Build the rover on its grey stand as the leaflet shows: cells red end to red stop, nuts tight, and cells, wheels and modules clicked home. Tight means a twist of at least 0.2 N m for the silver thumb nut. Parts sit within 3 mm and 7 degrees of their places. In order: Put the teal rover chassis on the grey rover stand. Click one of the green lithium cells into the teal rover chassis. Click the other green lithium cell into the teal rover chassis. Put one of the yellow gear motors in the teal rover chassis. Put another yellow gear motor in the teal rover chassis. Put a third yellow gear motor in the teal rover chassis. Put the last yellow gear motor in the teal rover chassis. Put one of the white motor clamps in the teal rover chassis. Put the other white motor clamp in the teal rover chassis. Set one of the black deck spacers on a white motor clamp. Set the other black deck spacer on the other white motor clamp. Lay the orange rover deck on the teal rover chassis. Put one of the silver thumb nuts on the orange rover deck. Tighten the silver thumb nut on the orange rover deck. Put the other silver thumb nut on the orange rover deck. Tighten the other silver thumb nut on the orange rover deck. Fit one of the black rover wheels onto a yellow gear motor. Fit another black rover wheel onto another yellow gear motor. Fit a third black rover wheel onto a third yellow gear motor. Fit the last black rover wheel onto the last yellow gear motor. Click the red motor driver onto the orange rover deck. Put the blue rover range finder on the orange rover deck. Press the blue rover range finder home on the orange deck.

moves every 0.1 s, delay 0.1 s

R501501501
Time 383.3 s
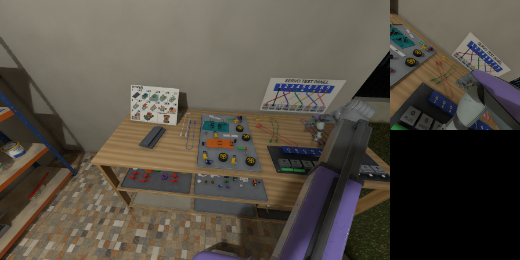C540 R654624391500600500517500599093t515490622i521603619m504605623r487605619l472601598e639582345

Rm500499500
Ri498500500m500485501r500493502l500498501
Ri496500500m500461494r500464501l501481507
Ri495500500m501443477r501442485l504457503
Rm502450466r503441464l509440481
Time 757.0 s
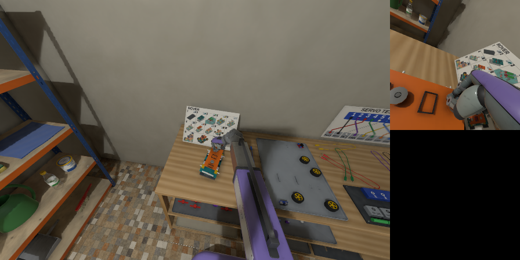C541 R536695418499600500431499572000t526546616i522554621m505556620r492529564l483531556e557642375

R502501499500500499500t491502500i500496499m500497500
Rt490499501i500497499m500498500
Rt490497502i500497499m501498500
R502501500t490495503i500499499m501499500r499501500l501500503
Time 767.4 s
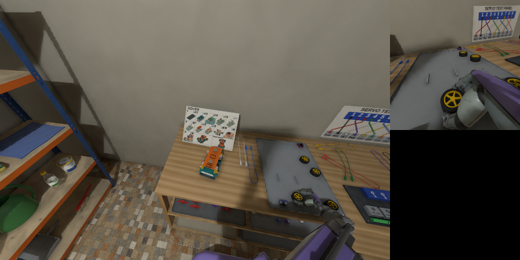C541 R653717344452574547569499572052t516514622i524581623m507581623r492531575l483531566e639672288

Rr500499496l501499496
Rr500499496l501499496
Rt501526494r500499496l500499496
Rr500499496
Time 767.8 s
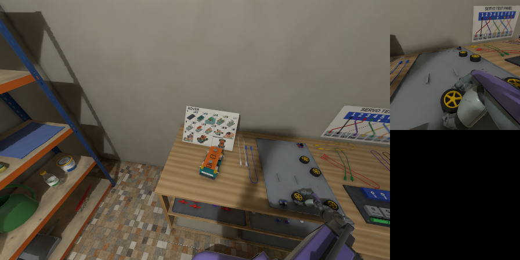C541 R653717344452574547569499572051t515514622i524580623m506581623r492529570l484530560e639672288

R500492500r500499496
R500479500499500500500r500499496l500501499
R499461500498500497500
R499444500496499494500
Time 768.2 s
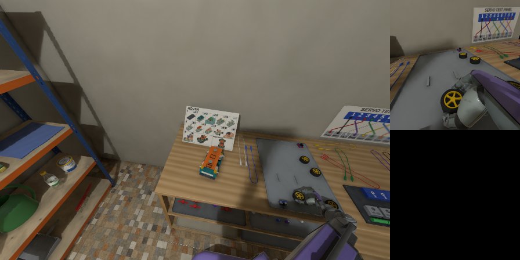C541 R653709344453576546569499572051t515514622i523580623m506580623r492528566l483530558e638665288

R491437505494499491500r499501498l501501499
R478439513492498489500
R467451527492498488500
R464467543492498488500r500500498
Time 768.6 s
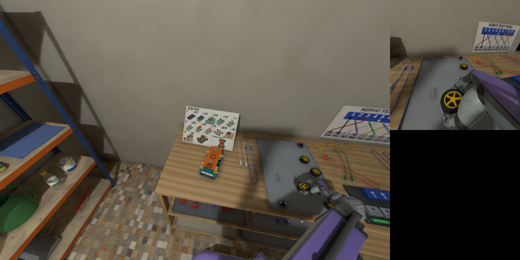C541 R646686349464586536568497574051t515514622i523580623m506580623r492529565l483531557e627642295

R461480554493498488500
R457489555494498489500
R451494551495499490500
R447497547495499491500
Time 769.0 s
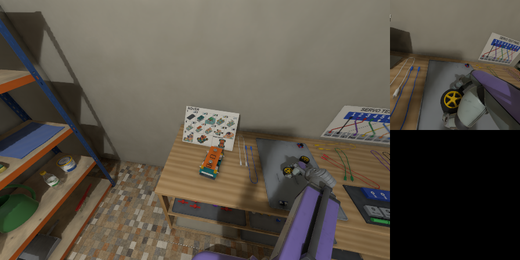C541 R629681370478594526565494576051t515514622i523580623m506580623r492529564l483531556e609634314

R443498542495498491500
R440499537495498491500
R436499532495499491500
R434499526495499491500
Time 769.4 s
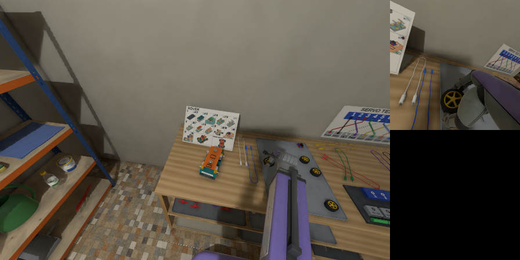C541 R606681385490598518563492577051t515514622i523580623m506580623r492529564l483531556e586633329

R433499520496498491500
R431500515495498491500
R431500512495498491500
R432499513495498490500
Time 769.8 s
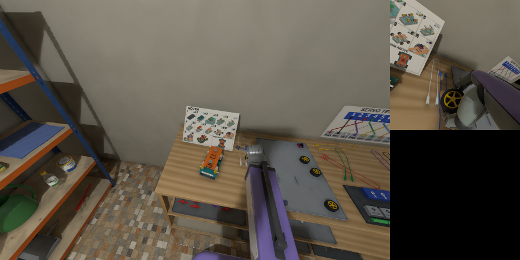C541 R579681392503599511560489579051t515514622i523580623m506580623r492528564l483531556e560632337

R434499519495498490500
R436500527494498490500
R438500533494498490500
R440500535495498490500
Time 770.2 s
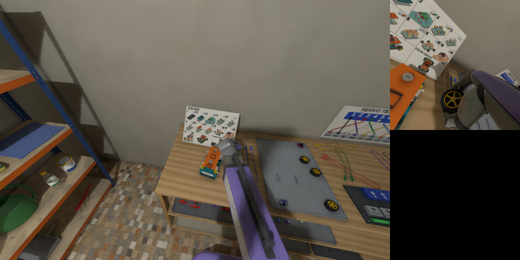C541 R553681402518598504557487581051t515514622i523580623m506580623r492528564l483531556e534633350

R439500535495499490500
R439500535495499490500
R439500535495498490500
R440500534495498490500
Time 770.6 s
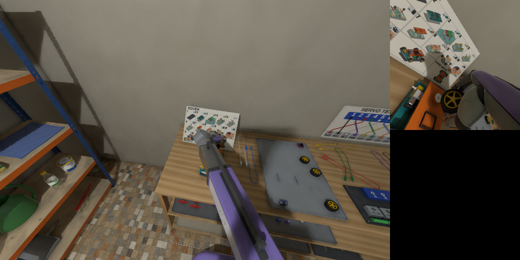C541 R529681416533595497553484583051t515514622i523580623m506580623r492528564l483531556e508635368

R440500534495498490500
R439500534496498490500
R439504535495498489500
R442509535495498487500
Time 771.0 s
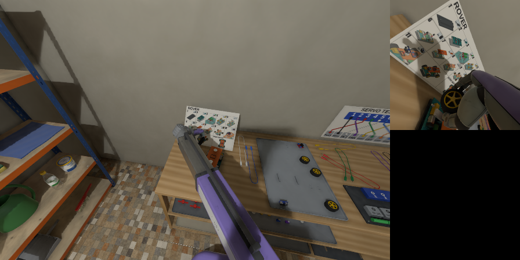C541 R504682430547588491549483586051t515514622i523580623m506580623r492528564l483531556e481638386

R459523526494497484500
R491541506493497481500
R520550493494498483500
R535548492495498487500t500526493m500484497l500500501
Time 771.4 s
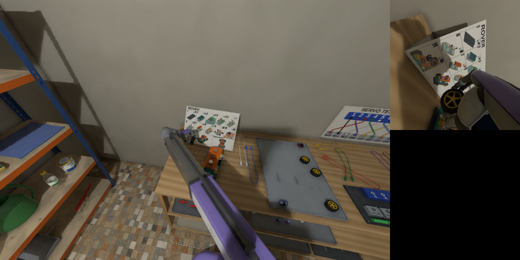C541 R497695438567573486541480589051t515514622i523580623m506580623r492528564l483531556e467656397

R538540494497498491500
R535531491498499494500
R527520490499499497500
R520513491500500498500
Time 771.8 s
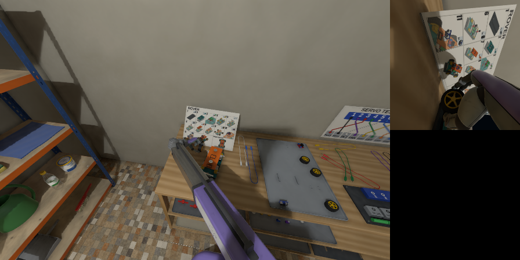C541 R512709432574566484538479590051t513514622i524580623m506581623r492529564l483531557e477672392

R512507494500500499500
R505503497t503526494
hold
hold
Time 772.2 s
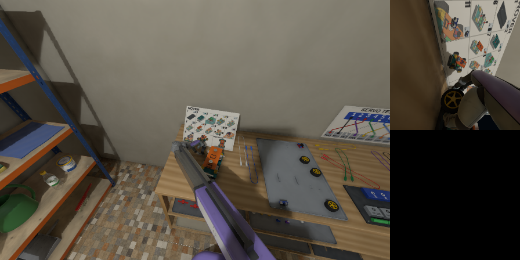C541 R515711431575565484537479590051t514514622i524580623m506580623r492529564l483531557e479674390

hold
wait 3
R501498498
hold
hold
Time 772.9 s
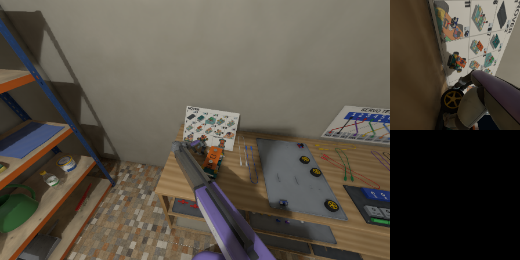C541 R515711431574565484537479590051t514514622i524580623m506580623r492529564l483531557e479674390

R501498499500500499500
hold
R501499499
R502499500500501500500t503526493i498488499m500484496
R503498502500502500500
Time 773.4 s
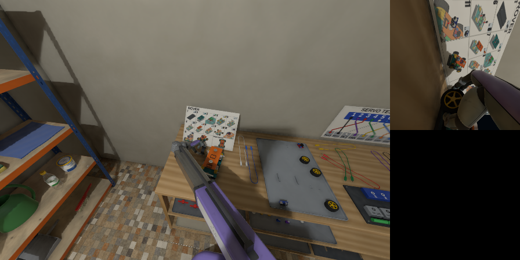C541 R515711431575564484537479590051t514514622i524580623m506580623r492529564l483531557e479674390

R505498503499503499500
R505498502
R505498500
R504498499
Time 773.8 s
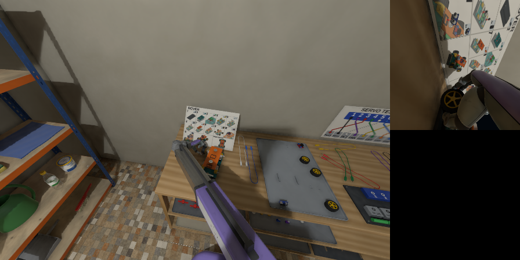C541 R517711432575563481540479589051t515514622i523580623m507580623r492529564l483531557e480674393

R504499498
R505499497
R505499497
R504498498
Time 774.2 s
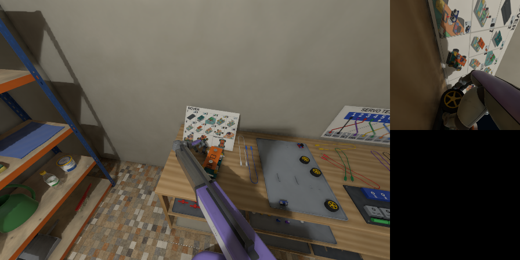C541 R518711431575563481540479589051t515514622i523580623m507580623r492529564l483531557e481674392

R504498498
R504498498
R504499497
R504499497
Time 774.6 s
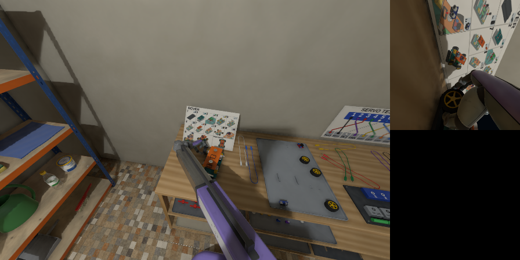C541 R519711431575563481540479589051t515514622i523580623m507580623r492529564l483531557e483674392

R505499497
R505498498
R504498498
R503499498
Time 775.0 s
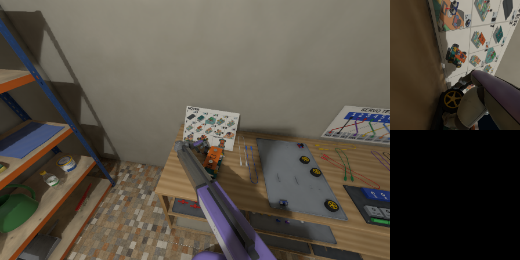C541 R521711430575563481540479589051t515514622i523580623m507580623r492529564l483531557e484674391

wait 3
Rt500513498i500494500m500492499r500500499
R501498499t499500500i500501500m500501500r500500501
Rt500499500r499500500
Rr500500499
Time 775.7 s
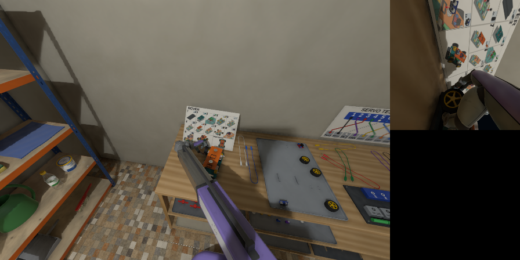C541 R520710433575563481540479590055t516512622i523582623m507582623r492528565l483531557e483673393

Rt500500499i500501500m500501500r500500499
R501499499t500499500
Rt500495500i500505500m500505500r500500501
Rt499491500i500509500m500508500r499501505l499501504
Ri500508499r499501506l500500506
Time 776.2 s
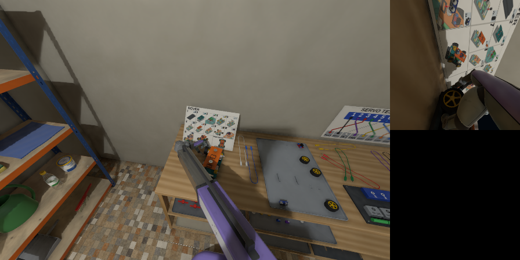C541 R521711430575563481540479589065t516507622i523588623m507587623r492529566l483531558e484674391

Rt499497500l500500509
Ri500501500r500501503l500500506
Ri500499500r500501503l500501504
Rr500501503l500501504
Rr500501503l500501502
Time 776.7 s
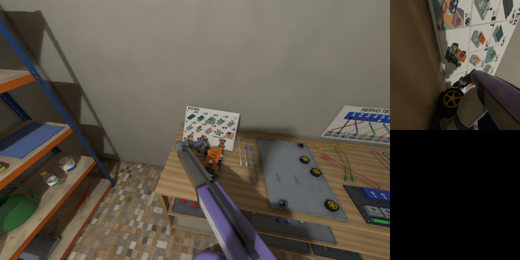C541 R521711430575563481540479589072t515504622i523591623m507591623r492530574l482532566e484674391

R496494500t500498500i500502500m499502500r500501503l500501502
R487486502l500501502
R484470503500501501500l500500503
R489451502500502502500r500500501
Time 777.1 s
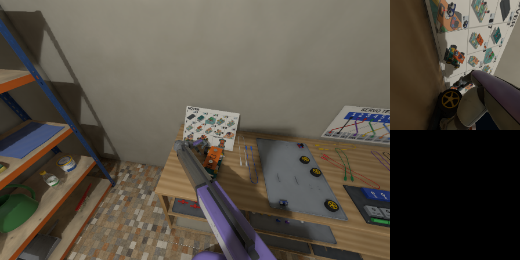C541 R518707431575563481540479589075t515502622i523592622m506592623r492531577l482533569e480669392

R503440499500502503500
R519440495500503503500
R538451492500504504500
R555468488499504504500
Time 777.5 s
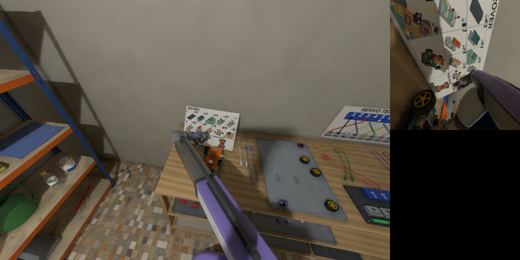C541 R520684433572567479544481588076t515502622i523593622m506592623r492531578l482532570e486647394

R566485485499503503500
R569495485500503503500
R569500485500503503500
R570504484500503503500
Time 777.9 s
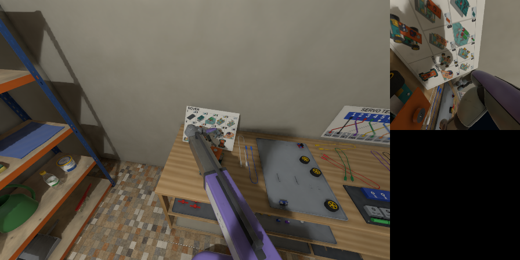C541 R546679425567570475549484586076t515502622i523593622m506592623r492531578l482532570e511643387

R570506484500503502500
R569506484500503502500
R569506484500503503500
R569506484500503503500
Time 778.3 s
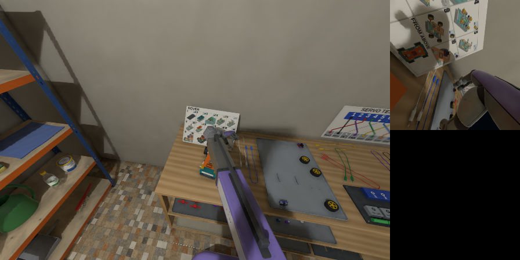C541 R574682419563572472553487584076t515502622i523593622m506592623r492531578l482532570e536644382

R569506485500502503500
R570506485500502503500
R569506485501503502500
R568505484501503502500
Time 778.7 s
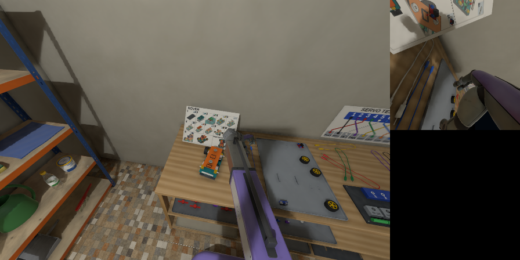C541 R602685413558575469557490582076t515502622i523593622m506592623r492531578l482532570e560645378

R568506484500503503500
R569506484500502503500
R570506485501502503500
R569505485501503502500
